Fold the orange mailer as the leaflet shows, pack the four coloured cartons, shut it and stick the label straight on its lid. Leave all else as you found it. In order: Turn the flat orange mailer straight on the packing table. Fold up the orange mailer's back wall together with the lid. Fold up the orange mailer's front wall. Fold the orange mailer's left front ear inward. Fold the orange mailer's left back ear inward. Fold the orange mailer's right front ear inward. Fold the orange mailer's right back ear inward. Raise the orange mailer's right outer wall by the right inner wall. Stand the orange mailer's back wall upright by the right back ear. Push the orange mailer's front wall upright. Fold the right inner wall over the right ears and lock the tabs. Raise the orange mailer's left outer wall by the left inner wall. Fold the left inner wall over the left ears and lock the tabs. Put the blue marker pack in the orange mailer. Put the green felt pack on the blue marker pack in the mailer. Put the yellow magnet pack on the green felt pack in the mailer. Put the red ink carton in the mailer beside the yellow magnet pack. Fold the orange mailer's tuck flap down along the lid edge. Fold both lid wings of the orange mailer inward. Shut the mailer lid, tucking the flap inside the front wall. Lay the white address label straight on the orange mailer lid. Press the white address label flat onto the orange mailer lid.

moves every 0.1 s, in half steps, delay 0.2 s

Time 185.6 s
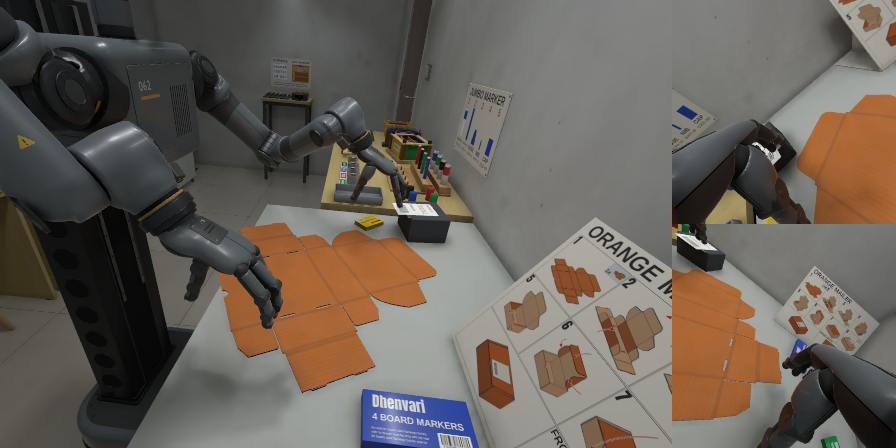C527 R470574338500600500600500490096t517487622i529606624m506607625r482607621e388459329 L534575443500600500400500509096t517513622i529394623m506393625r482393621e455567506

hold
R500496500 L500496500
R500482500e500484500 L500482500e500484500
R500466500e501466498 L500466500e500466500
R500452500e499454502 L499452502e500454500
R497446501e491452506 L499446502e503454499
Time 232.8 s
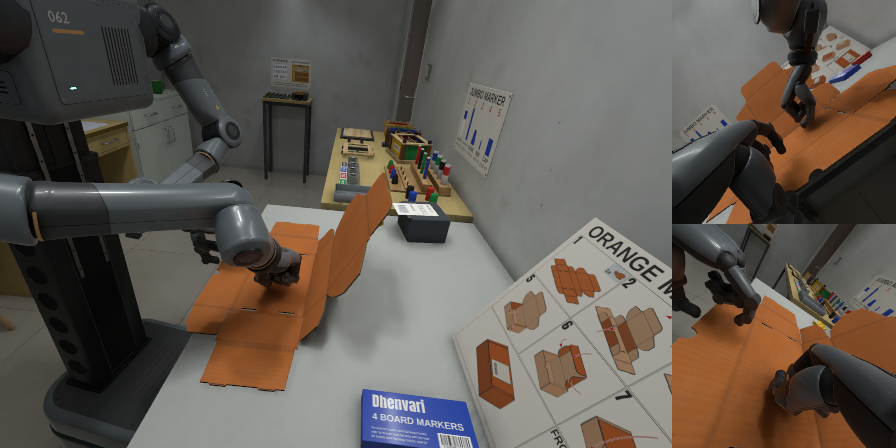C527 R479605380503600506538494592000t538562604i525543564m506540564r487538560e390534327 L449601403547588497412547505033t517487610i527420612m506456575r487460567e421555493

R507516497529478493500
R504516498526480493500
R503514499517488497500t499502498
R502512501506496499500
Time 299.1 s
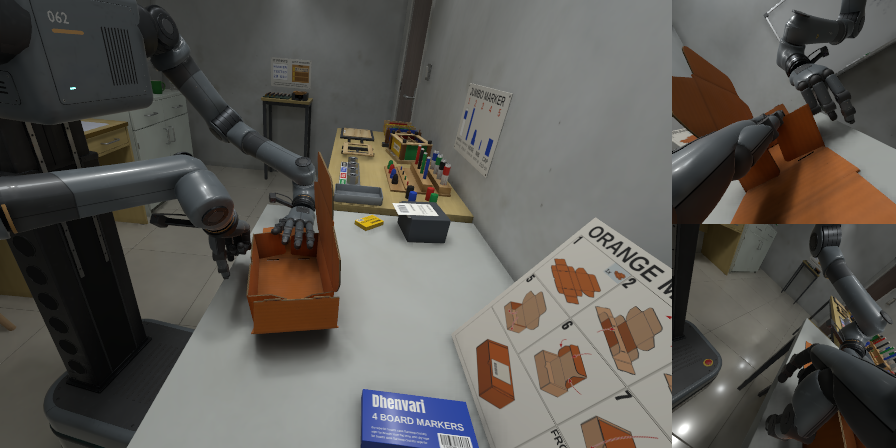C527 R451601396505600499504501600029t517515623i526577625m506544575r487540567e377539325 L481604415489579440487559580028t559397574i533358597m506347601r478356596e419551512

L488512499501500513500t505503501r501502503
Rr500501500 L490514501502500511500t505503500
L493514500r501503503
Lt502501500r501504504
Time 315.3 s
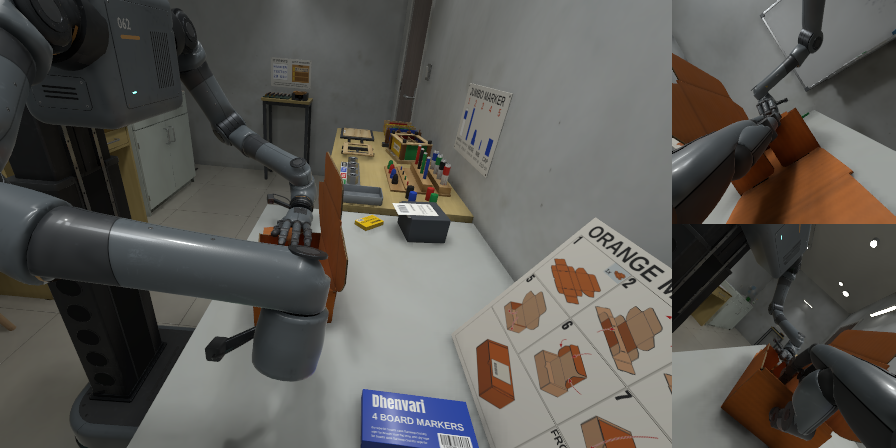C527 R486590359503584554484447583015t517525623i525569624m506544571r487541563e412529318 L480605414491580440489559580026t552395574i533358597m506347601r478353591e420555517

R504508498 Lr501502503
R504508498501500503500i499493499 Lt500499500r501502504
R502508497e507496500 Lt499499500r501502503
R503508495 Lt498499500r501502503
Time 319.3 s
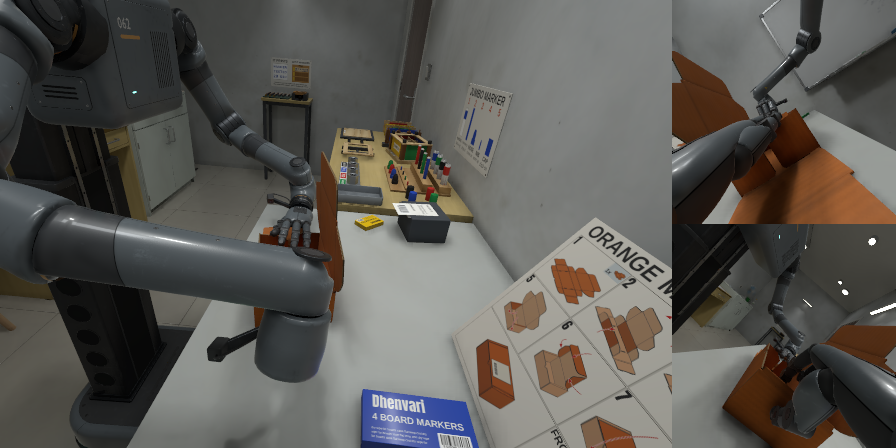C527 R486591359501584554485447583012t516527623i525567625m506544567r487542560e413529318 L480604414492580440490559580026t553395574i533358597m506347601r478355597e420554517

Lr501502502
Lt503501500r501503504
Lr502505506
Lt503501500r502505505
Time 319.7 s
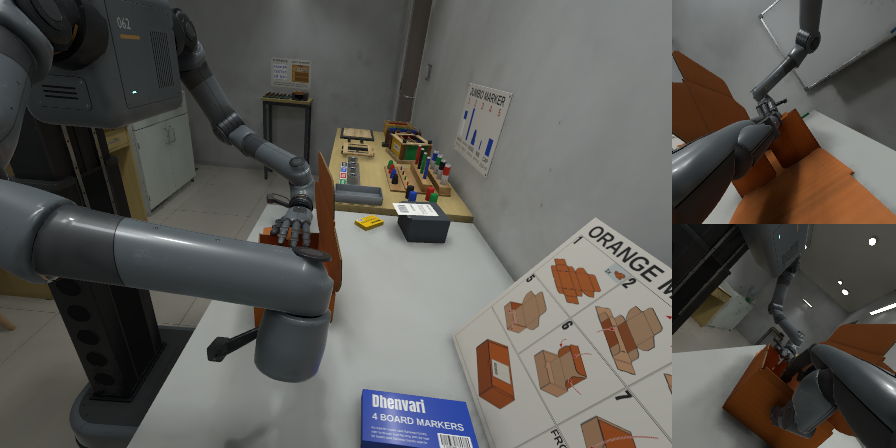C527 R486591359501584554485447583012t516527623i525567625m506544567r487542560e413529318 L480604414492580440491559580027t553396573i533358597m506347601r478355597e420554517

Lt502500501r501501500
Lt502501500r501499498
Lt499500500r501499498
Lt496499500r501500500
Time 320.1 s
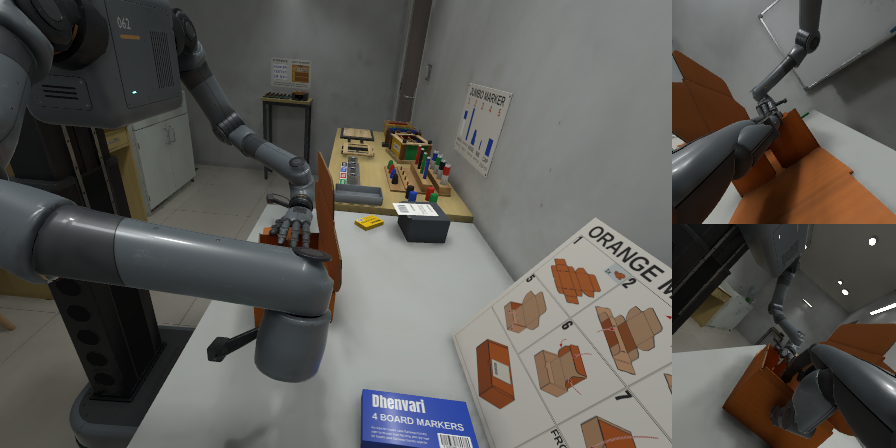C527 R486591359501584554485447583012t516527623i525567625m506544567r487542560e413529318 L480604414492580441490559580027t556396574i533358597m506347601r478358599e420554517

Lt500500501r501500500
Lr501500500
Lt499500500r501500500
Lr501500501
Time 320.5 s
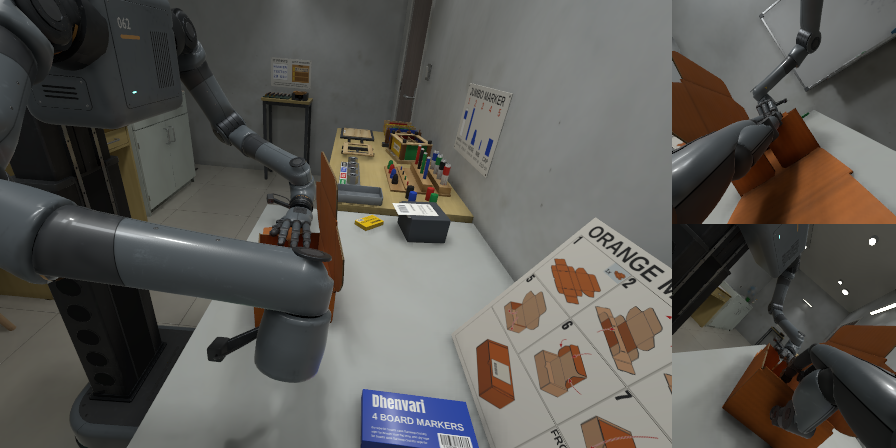C527 R486591359501584554485447583012t516527623i525567625m506544567r487542560e413529318 L480604414492580440490559580027t555396574i533358597m506347601r478356597e420555517

Lr501500500
Lr501501501
Lr501502503
R503504499497500501500t500508498 Lr501502503
R502508501491500499500m500500501 Lt500500501r501502503
R502514501487500498500r500500501 Lr501502503
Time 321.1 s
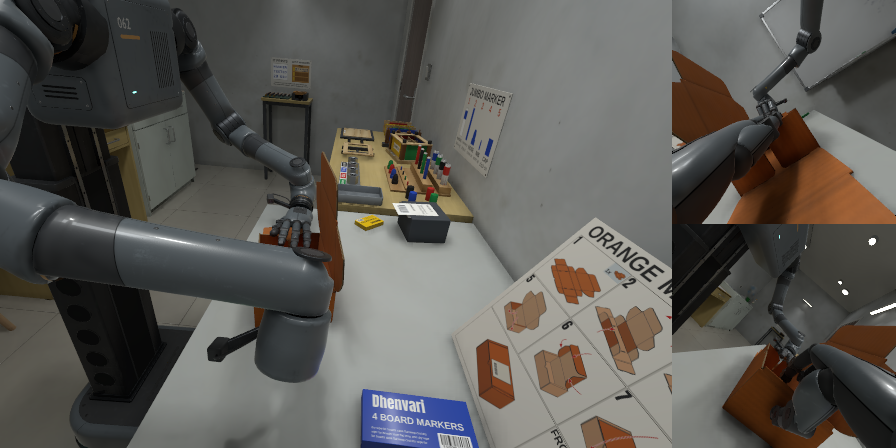C527 R486591359501584554485447583012t516527623i525567625m506544567r487542560e413529318 L480604414492580440490559580027t554396574i533358597m506347601r478355596e420555517

R502516501487500498500i499488496 Lr501502502
R503516499487500498500t501507499i499486496 Lt498500500r501502502
R502518501487500498500t501507499i499487496 Lr501502502
R502524501487500498500t501507499i499486496 Lr501501501
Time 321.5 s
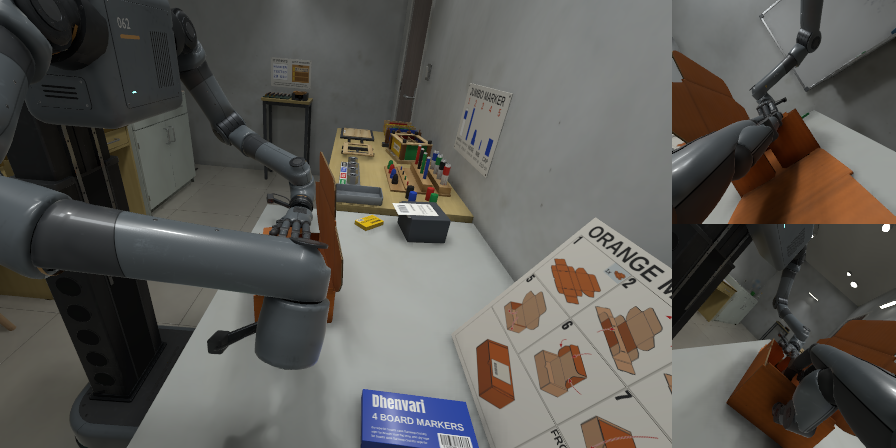C527 R486592360502588547485454587005t516532621i525563624m506544568r487542560e412528317 L480604414492580440490559580027t555396574i533358597m506347601r478356597e420554517

R502528501486500500500t501508498i499485495 Lr501501501
R502530501486500500500t503511497r500500499 Lt501500500r501501501
R502532501486500500500t503512496i499484494m500499501 Lr501501501
R502532501486500500500 Lt501500499r501500501
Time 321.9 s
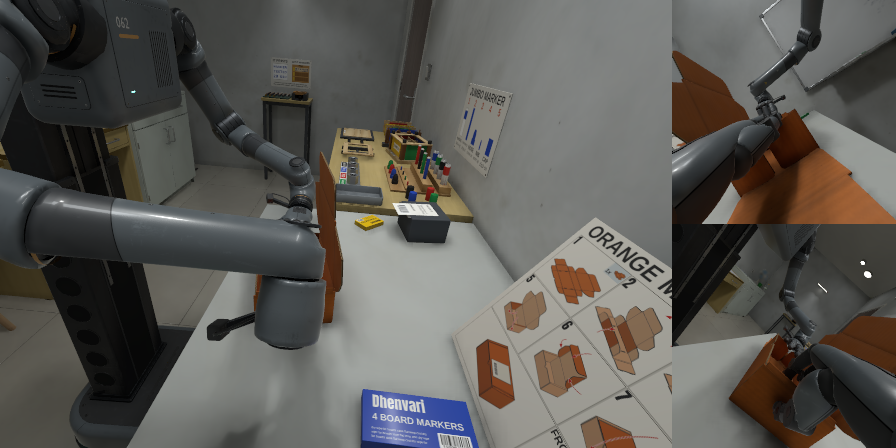C527 R486593359504592539484463591004t516533622i525562624m506545566r487542561e411526316 L479604414492580440490559580027t553396574i533358597m506347601r478357598e420554517

R502534501487500501500t502513496i498484494 Lt500499499r501500500
R502534501489500502500t502514496i498483494m500499502r500500499 Lr501500501
R500534500489500502500 Lr501501501
Rt503515495i499483493m500499502 Lt499500500r501501501
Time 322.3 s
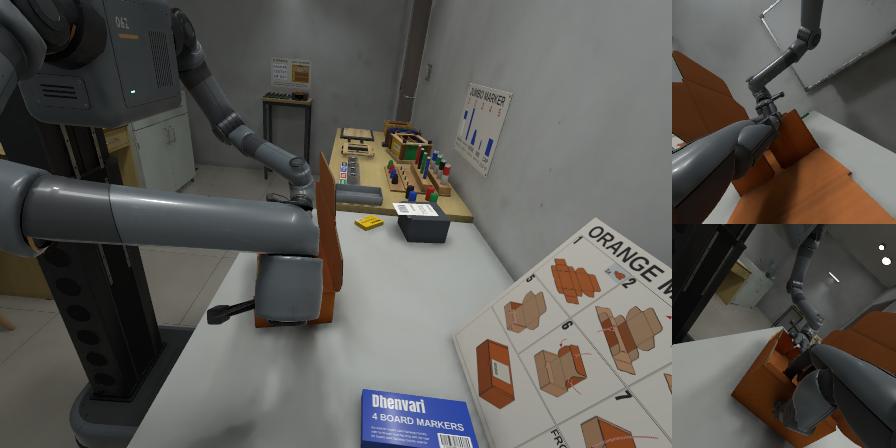C527 R486593360507595529484472595002t516534621i525560623m506545564r487542560e410524314 L479604414492580440490559580027t554396573i533358597m506347601r478356597e420554517

R500534500495500504500t503516494i499483492 Lr501501502
R500534500498500503500 Lr501501502
Rt503518494i498482492m500499501r500501499 Lt499500501r501502502
R501534498 Lt500500501r501501501
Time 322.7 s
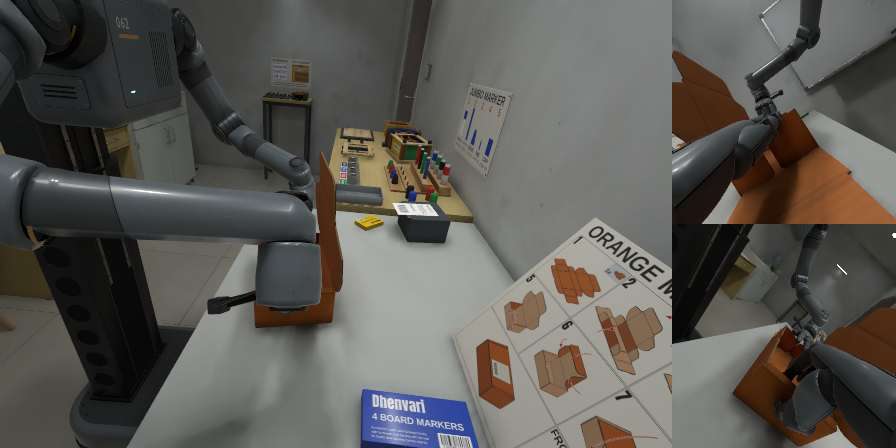C527 R486593360507597523483478596000t516535621i525558623m506545563r487542559e409522314 L479604414492580440490559580026t553395573i533358597m506347601r478355596e420555517

Rt503520493i498481491r500501499 Lr501500500
Rt503521492i498480490m500499501r500500499 Lr501501502
Lr501502503
Lr501502502
Rt503518493i498482491r500501499 Lt498500500r501502502
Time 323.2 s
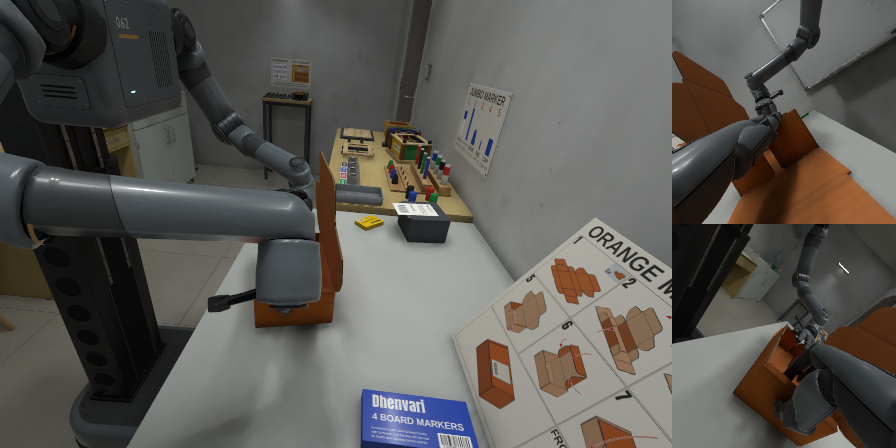C527 R486593360507597523483479596000t516535621i524557622m506546563r486543558e409522314 L479604414492580440490559580027t554395574i533358597m506347601r478354595e420554517

R503536499499500504500t503514495i499486494m500499500 Lr501502503
R502536501498500503500t502511497i499489496 Lt503501500r501501501
R500536500498500503500t502508498i499492497 Lr501501501
R501536498498500503500t502507499i500493498 Lt505501500r501500500
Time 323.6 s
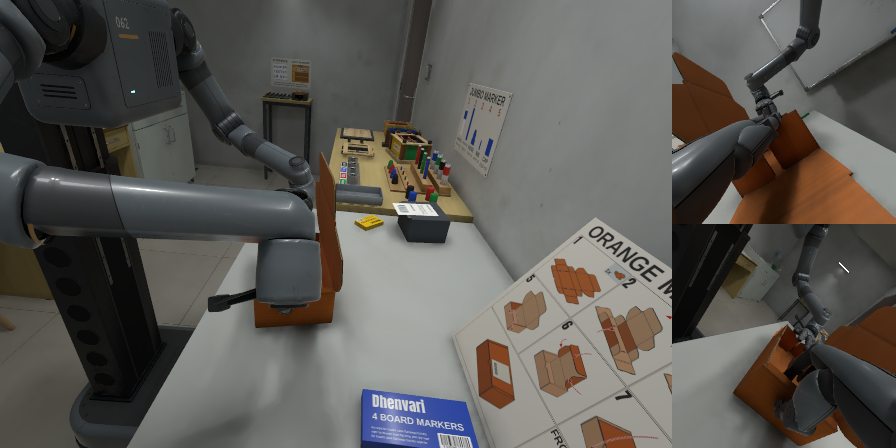C527 R486593360507597522484479596001t516535621i524557622m506547562r486543557e410522314 L480604414492580440490559580027t552395574i533358597m506347601r478356598e420554517

R501538498498500503500t502506499i500495498 Lr501501500
R501536498498500503500t502506499i500496499 Lt504501500r501501500
R501536496t501506499i500497499 Lt504501500r501502501
Ri500498500 Lr501502502
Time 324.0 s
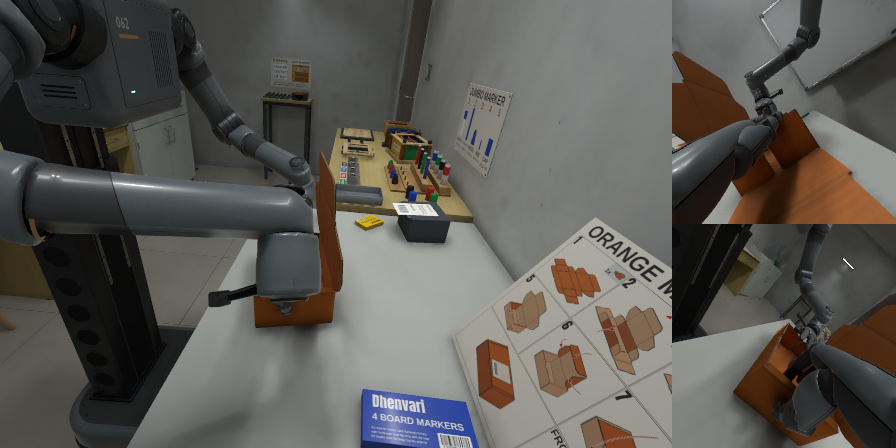C527 R486594360508598519483482597002t516532622i524556622m506546561r486543556e409522313 L479604414492580440490559580027t556396574i533358597m506347601r478355597e420554517

R502538494t501506499 Lt504501500r501502502
Ri500499500 Lr501502502
Lr501502502
Lt504502500r501501501
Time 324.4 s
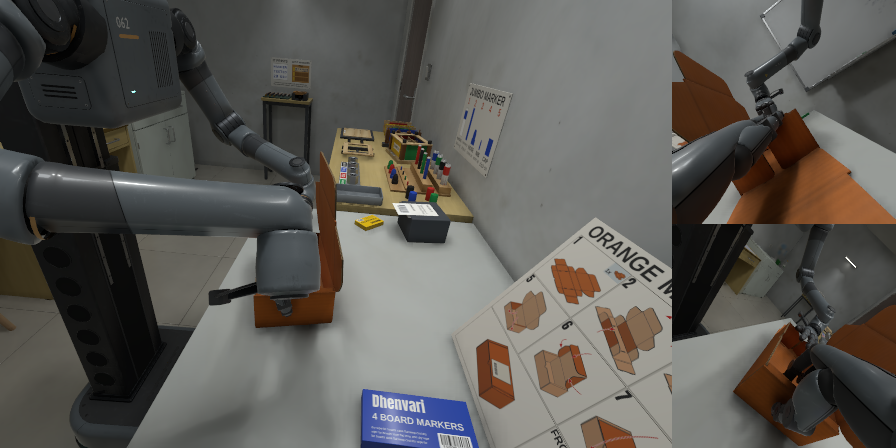C527 R486594360509598518483483597003t516531622i524556623m506546561r486543556e409522313 L479604414491580440489559580028t558396574i533358597m506347601r478357598e420555517

Lt502501500r501500501
Lr501500501
R502534494t501505499i500500499 Lr501500501
R502526494t501504499i500502500 Lr501501501
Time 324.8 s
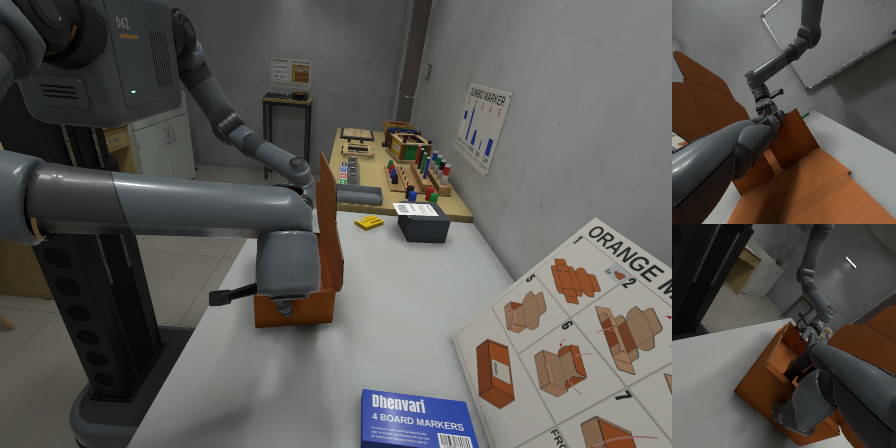C527 R486594360509598518483483597004t516531623i524556623m506546561r486543556e409522313 L479604414491580440489559580028t558397574i533358597m506347601r478358598e420554517

R502518494506500506500t501502500i500503501m500499503 Lr501500501
R502512494507500507500r500499501 Lr501499499
R502510494508502506500t501503500i500500501m500498504 Lr501499499
R501508496m500498504r500499502 Lt501501501r501500500
R502508497505500503500m500498504r500499502 Lr501500501
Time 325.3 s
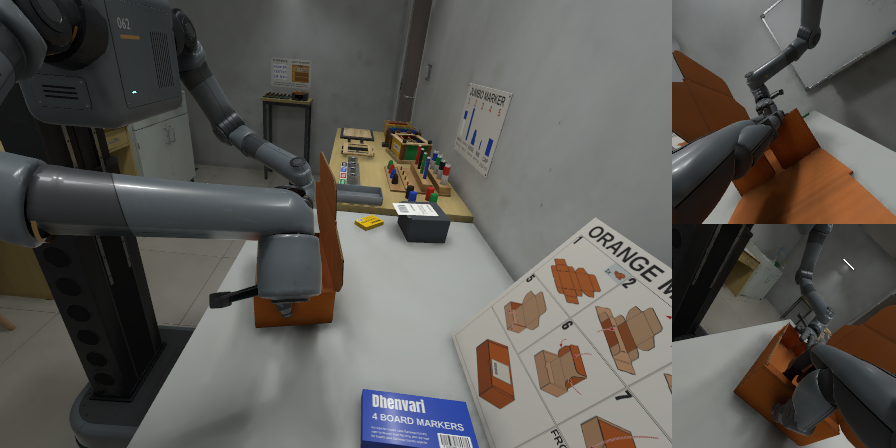C527 R486594360507598520483481597005t517530623i525559623m506546562r486543557e409522313 L480604414491580440490559580028t559397574i533358597m506347601r478356597e420555517

R501506498i500497499 Lr501501501
R501506498m500499503r500499502 Lr501502502
Rm500500503 Lt501500500r501502502
Rm500500503 Lr501501501
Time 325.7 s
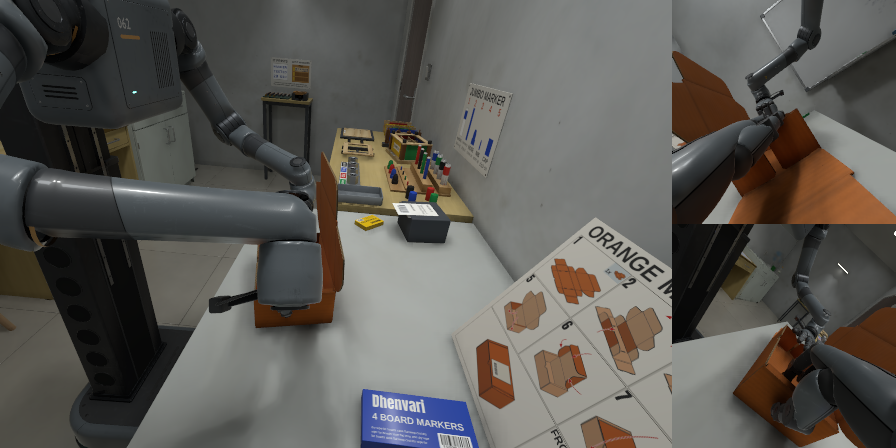C527 R486593360507597523483478596005t517531623i525560624m506544565r487542559e409523314 L480604414491580440490559580028t558397574i533358597m506347601r478354596e420555517

Rt500502500 Lr501501502
Lr501501502
Rt500504499i500495499m500500503r500500501 Lr501501502
R502506501t501514496i499486495 Lr501501502
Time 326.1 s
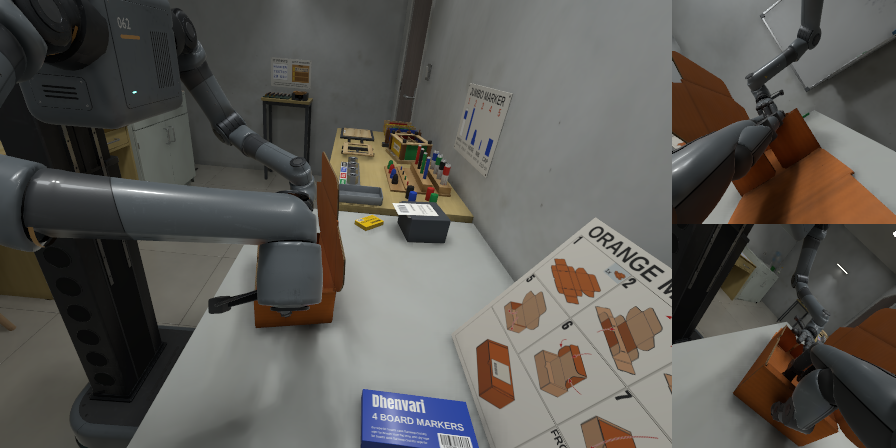C527 R486593360506597524484478596004t517531623i525559624m506544566r487541560e409522314 L480604414491580440489559580028t559397574i533358597m506347601r478355596e420554517

Rt502524491i498477490m500500501r500500499 Lr501501501
Rt503527488i498477487m500500499r500501498 Lr501501501
R500504500t504528488i498477487m500500498r500501497 Lr501502502
Lr501501501
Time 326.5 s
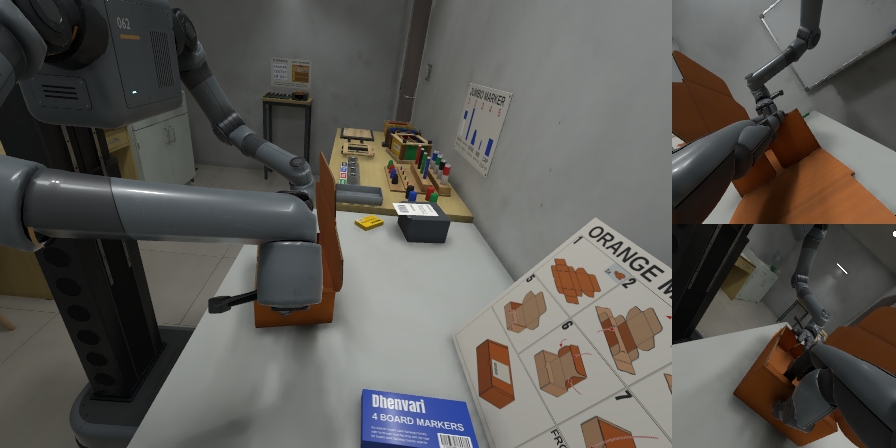C527 R486593360506597524484478596000t517534623i524555623m506544566r487541561e409522314 L480604414492580440490559580028t559397574i533358597m506347601r478354596e420554517

Ri498477488r500501498 Lt500500499r501500500
R502506501m500500499 Lr501500500
Lr501500499
R502504501 Lt499500500r501500499
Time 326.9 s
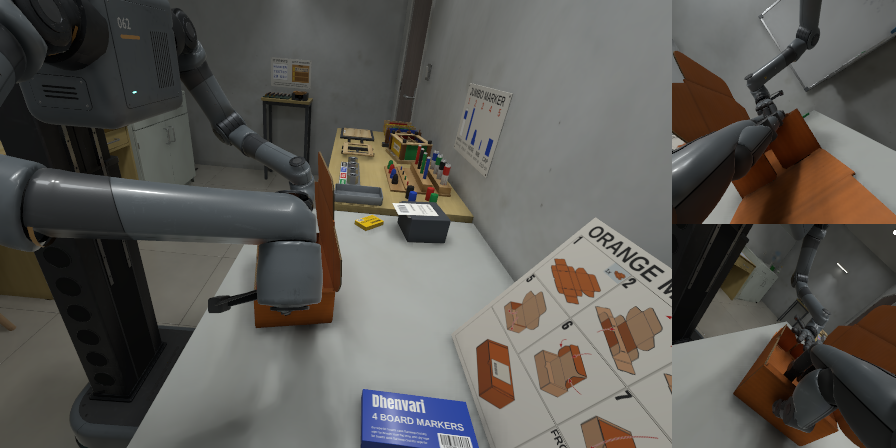C527 R486593359506597523484478596000t516535623i524554623m506545565r487542558e409522314 L480604414492580440490559580028t559397574i533358597m506347601r478357598e420554517

Lt502501500r501500499
Lr501500498
Lt503501500r501499498
Lt503501501r501499497
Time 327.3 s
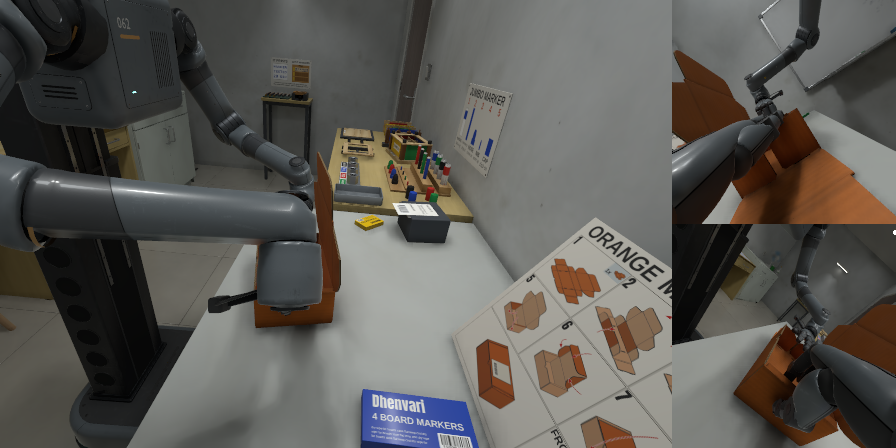C527 R486593359506597523484478596000t516535623i524554623m506545564r486543557e409522314 L480604414492580440491559580028t558397573i533358597m506347601r478357599e420554517

Lr501499497
Lt499500501r501498496
Lt497499500r501498495
R502506501 Lt497499500r501497494
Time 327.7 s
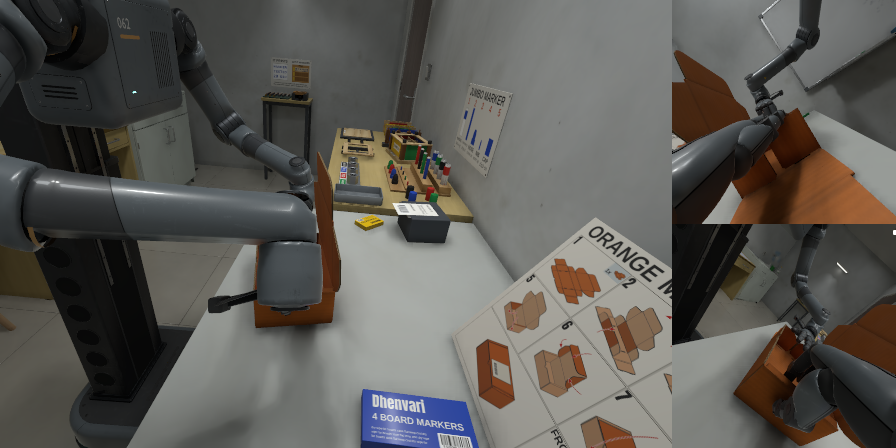C527 R486593359506597523484478596000t516535623i524554623m506545564r486543557e409522314 L480604414492580440490559580029t560398574i533358597m506347601r478356598e420554517

R502510501 Lr501497494
R502516501 Lr501496493
R502522501 Lr501497493
R502526501 Lr501497493
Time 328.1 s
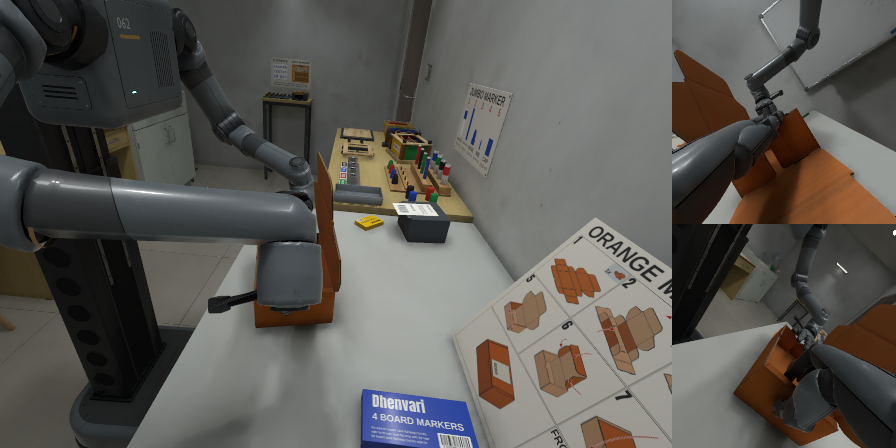C527 R486593359506597523484478596000t516535623i524554623m506545564r486543557e409523314 L480604414492580440490559580028t557397574i533358597m506347601r478354595e420554517

R502530501 Lr501497493
R502532501 Lr501497493
Lr501497493
R500534500 Lr501497493
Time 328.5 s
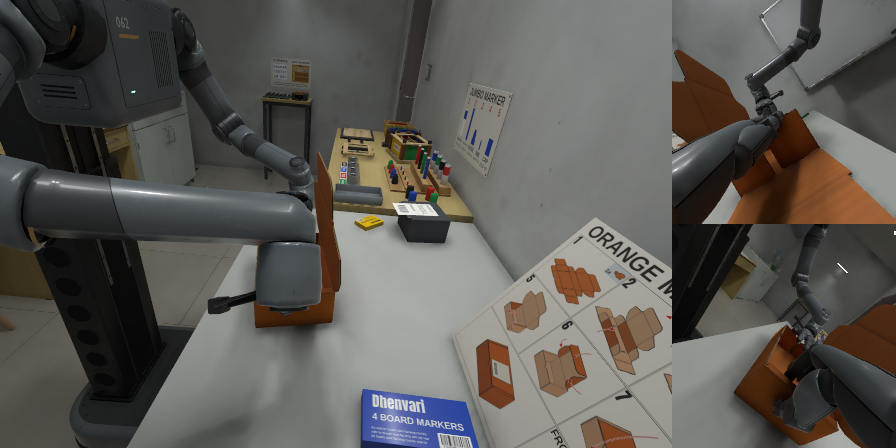C527 R486594359507597523484478596000t516535622i524554623m506546563r486543557e409523314 L479604414492580440490559580027t557396574i533358597m506347601r478351591e420554517

Lr501498494
Lt501501500r501499495
Lr501499496
Lr501499496
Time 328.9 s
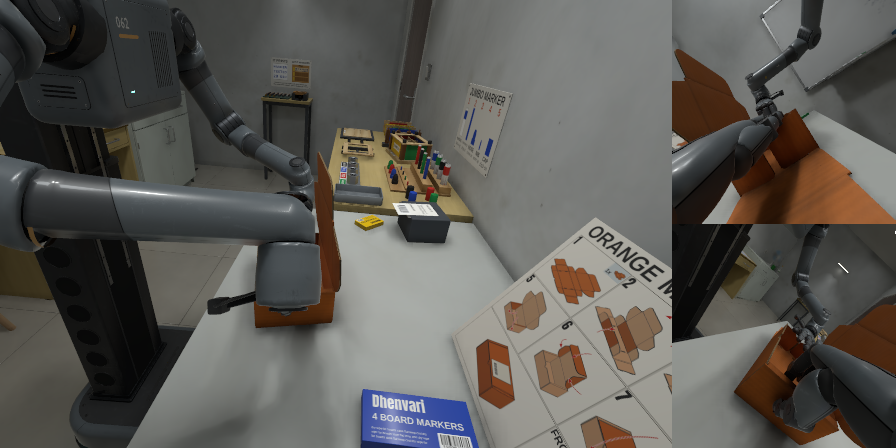C527 R486594359507597523484478596000t516535622i524555623m506546563r486543557e409523314 L479604414491580440490559580027t556396574i533358597m506347601r477349588e420554517

Rt503523491i498479489m500499500 Lr501499496
R502534501501500503500t501510497i499491496 Lt503501500r501500497
R502536501498500503500t500499500i500501500m500500501 Lt502501500r501500497
R501536503496500502500m500500501 Lt501500500r501500497
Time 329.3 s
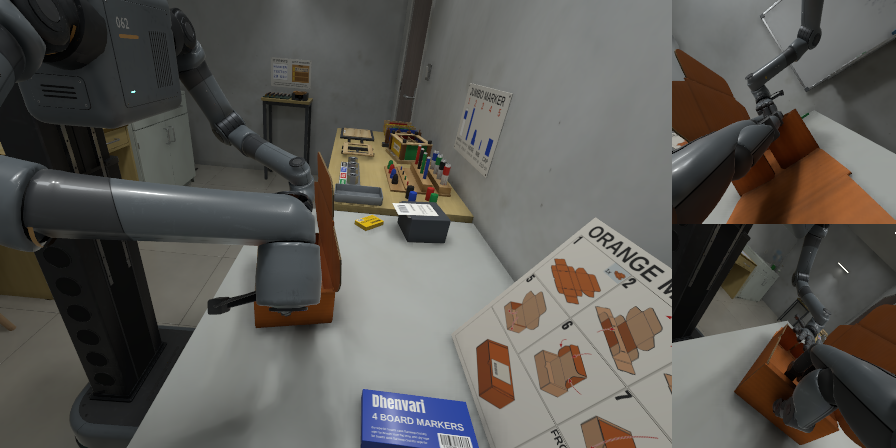C527 R486594359507597523484478596000t516535622i524555623m506546563r486543557e409523314 L479604414491580440489559580028t556397574i533358597m506347601r477349588e420555517

R502536501496500502500 Lt500500501r501500497
Rm500500502 Lt499500501r501500497
R501534498497500505500t501501500i500502501m500497513r500497510 Lt498499500r501499497
R501536498t501505499i500499500m500497512r500498508 Lt496499500r501499496
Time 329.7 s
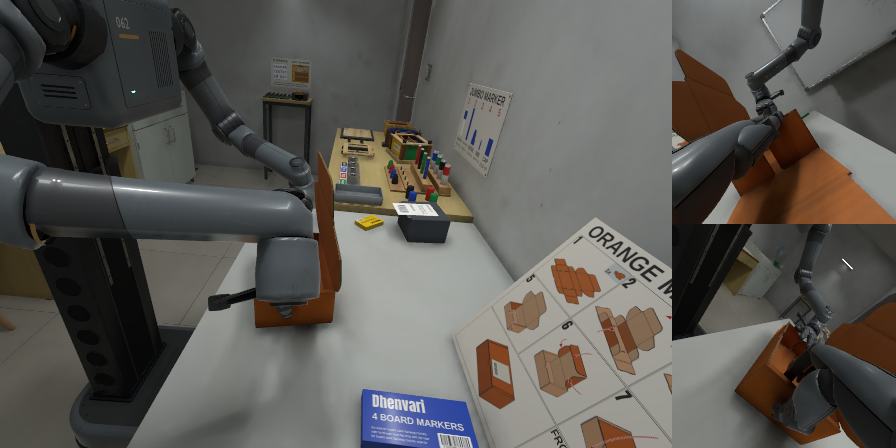C527 R486595360508598520484481597003t516532623i524556623m506546561r486543557e409523314 L479604414491580440489559580028t556396574i533358597m506347601r477350589e420555517

Rt502509498i500495498m500498509r500499503 Lt496499500r501499496
Rt501510498i499493498m500501504r500500497 Lr501499496
R501540498498500506500m500501502r500500497 Lt498499500r501499496
Rm500500502r500500497 Lt498499500r501499496
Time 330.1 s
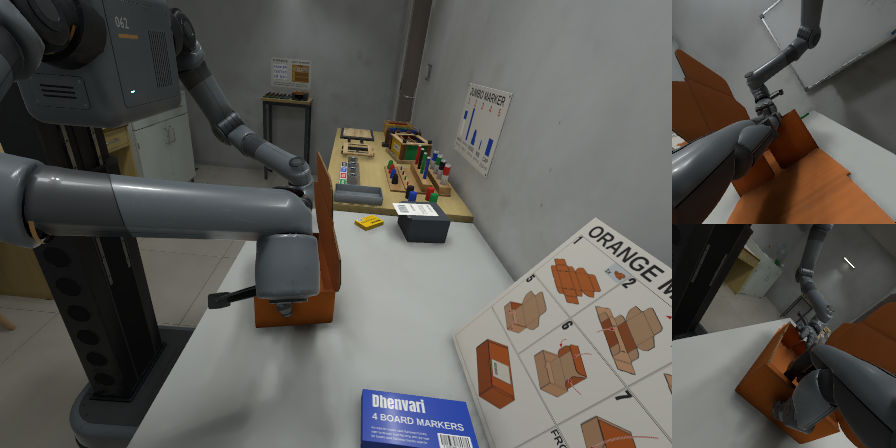C527 R486594360509598519483482597000t517533623i524555623m506544563r487541563e409523314 L479604414491580440490559580027t553396574i533358597m506347601r477350590e420554517

Rt501506499i500498499m500499502r500500497 Lr501499496
R499538497t501504499i500500499m500499503 Lr501499496
Rt501503499i500501500m500499504r500501499 Lt499500500r501499496
Rt501503499m500500503 Lr501499496
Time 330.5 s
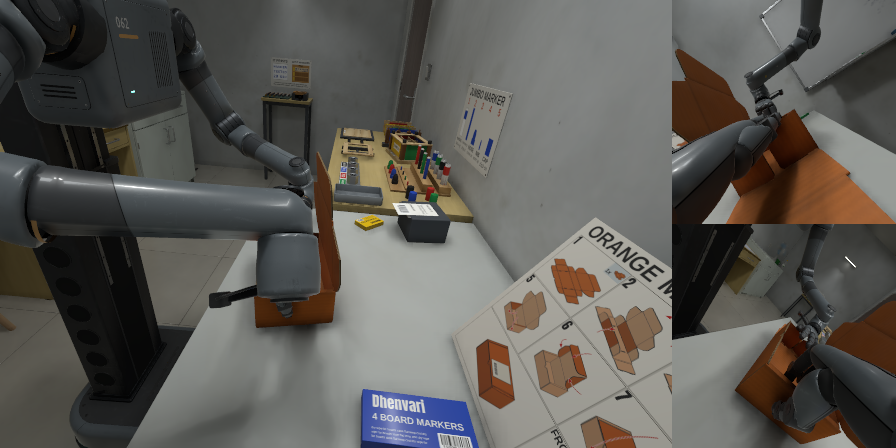C527 R486595360509598518483483597001t516532623i524554623m506546561r487541559e409523314 L479604414491580440490559580026t552395574i533358597m506347601r477350590e420555517

R499532494t500502500m500500502 L506512499r501499495
R499526494t500501500m500500501r500499500 L506516499r501499495
R499518494t500499500 Lr501500496
R499508494t500499500i500502500 Lr501502504
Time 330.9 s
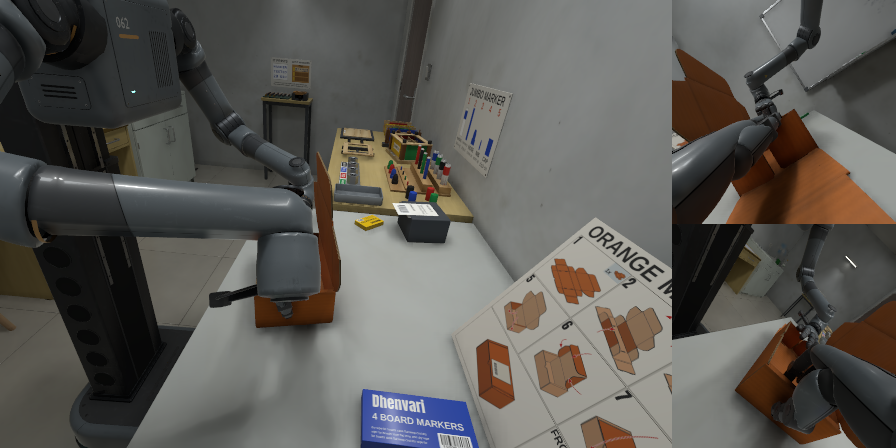C527 R486595360508598518483483597003t516531624i524556624m506546561r487541559e409522314 L479605414491580440489559580027t553395574i533358597m506347601r477350587e420555516

R499484494t500498500i500503500 Lt498499500r501504508
R498458496t500496500i500506500m500500502r500500502 Lr501505509
R498440506506504502500t500491500i501513501m500498507r500500504
R496442517512510503500t501489500i502516501m500499507r500500506 Lt498500500
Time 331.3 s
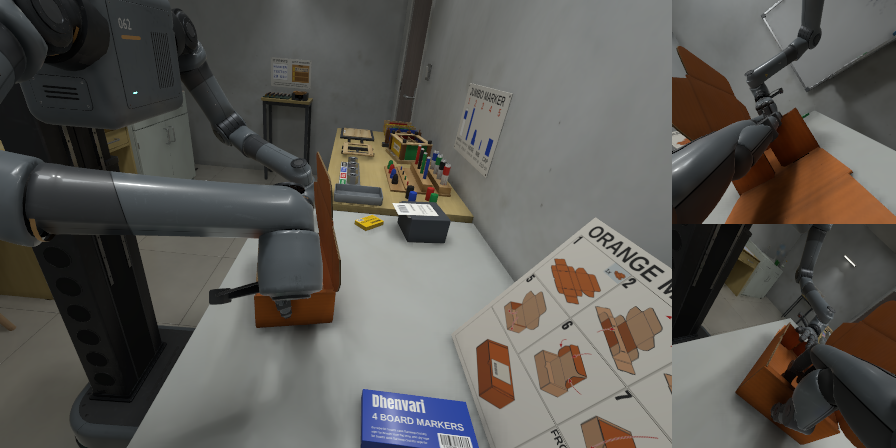C527 R486592359507598518484483597006t516529624i525558624m506546562r487540559e409522313 L480605414490579440489559580027t554395574i533358597m506347601r478352591e420555516

R494450527518518505500m500498508r500500505 Lt499500500r500501502
R494458534526524505500m500500507r500500504 Lr500501502
R492464541528526504500e467492492 Lr500503504
R491470542527528506500m500500503 Lt499500501r501504505
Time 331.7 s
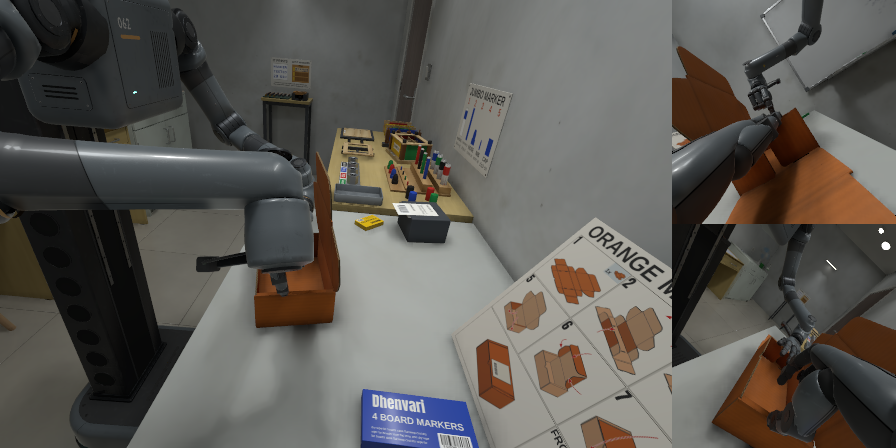C527 R485580364507596527494473596023t517519624i526574625m506544570r487540565e405517310 L480605414491580440489559580027t554395573i533358597m506347601r478353594e420555516

R497482548526528505500 Lr501504506
R504496555525530502500m500500501 Lr501504505
R508504560523532501500 Lt499500500
R508506560523532501500 Lt498500500r500502503
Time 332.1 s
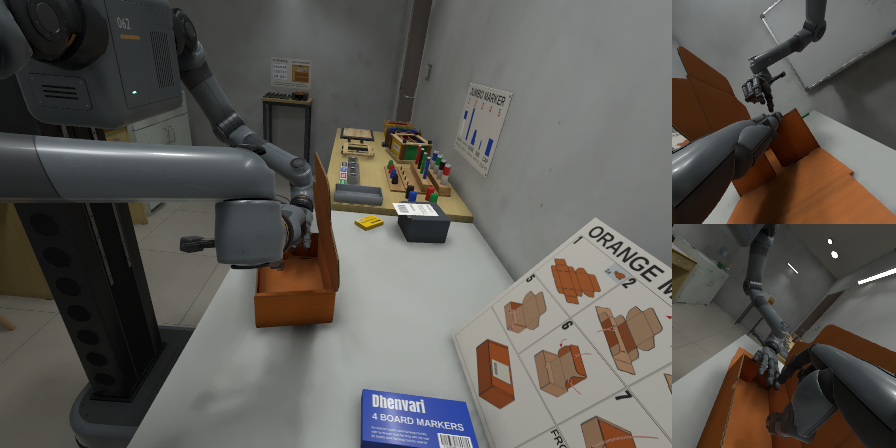C527 R483574374511589543514455588025t517518624i526575625m506544574r487540566e397516309 L480604414491580440490559580027t554396574i533358597m506347601r478355597e420555516

R519506551519524501500e492526512 Lr500502502
R531506537512516501500 Lt499500500r500501502
R545506523506508502500
R553508514
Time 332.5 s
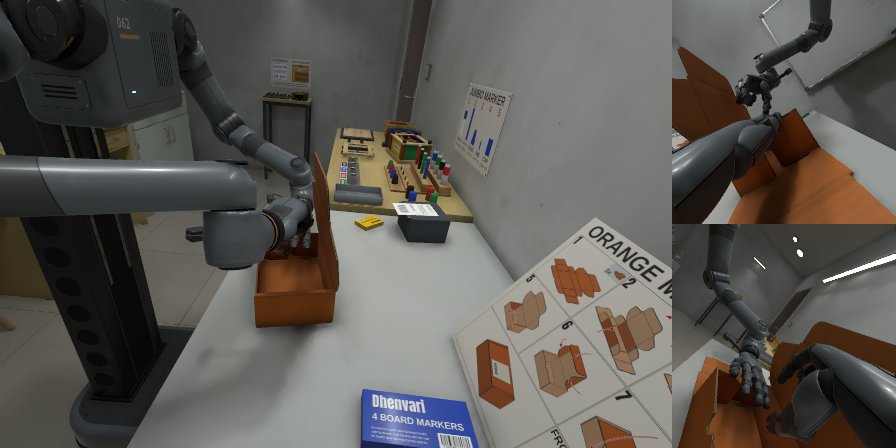C527 R486575386520582553531443576025t517518624i526575625m506544575r487540566e393522311 L480604414492580440490559580027t553396574i533358597m506347601r478357599e420555517

R555510508 Lr500504504
R552512505
R538510504
R522508503 Lr500501500
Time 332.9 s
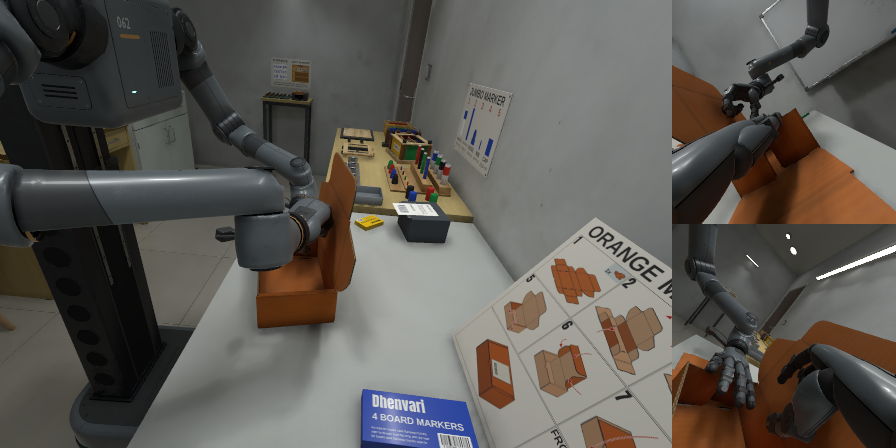C527 R497576389521582554533442574025t517518624i526575625m506544575r487540566e401527315 L480604414492580440490559580027t553396574i533358597m506347601r478358599e420554517

R510506499498502499500r500500501 Lr500499499
Lr500499498
R491500496
R474496495e478484486 Lr501500500
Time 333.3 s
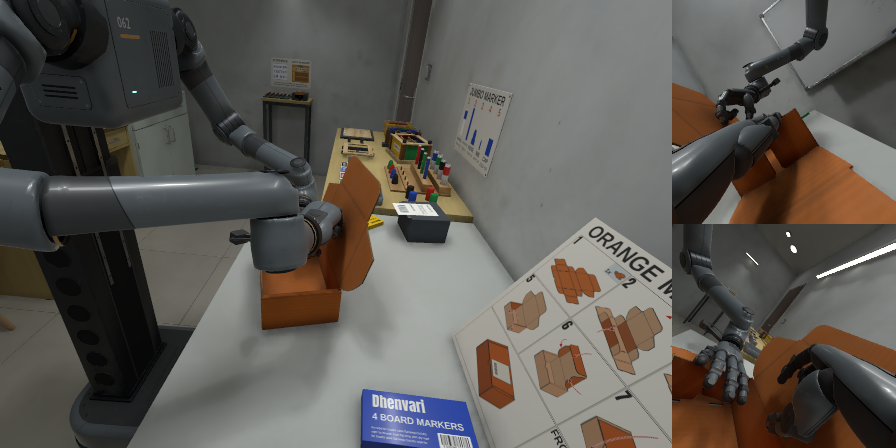C527 R500577390522582553533442575025t517518624i526575625m506544575r487540567e405530317 L480605414492580440490559580027t553396574i533358597m506347601r478357598e420554517

R449494490e458474480 Lr500501502
R428490486499500502500e440464475
R436494477489500502500 Lr500501502
R463502466474500502500
